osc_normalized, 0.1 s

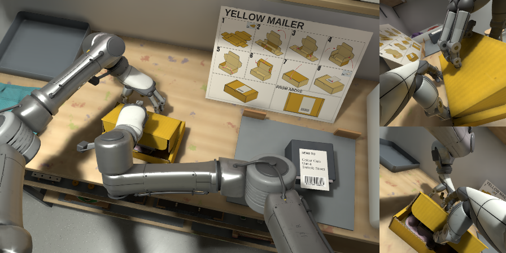R 540 227 109, 18 1 -98, 98 4 18, 65, tips 12 9 133, 26 91 135, 7 91 135, -11 43 72. L 636 238 42, -25 -3 -97, -5 100 -2, 81, tips 11 -3 134, 25 -99 136, 6 -100 135, -11 -44 71. Base. Camera 166 0 969, 43 8 -90, 22 -98 2

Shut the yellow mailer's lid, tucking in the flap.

[-0.010, 0.002, -0.026, -0.011, 0.025, 0.004, 0.03, 0.000, 0.000, 0.000, 0.000, 0.000, 0.000, 0.000, 0.000, 0.000, 0.000, 0.000, 0.000, 0.000, 0.000, 0.000, 0.000, 0.000, 0.000, -0.39, 0.000, -0.025, 0.000, -0.006, 0.019, 0.000, 0.000, 0.012, 0.000, 0.000, 0.000, -0.013, 0.000, 0.000, 0.000]
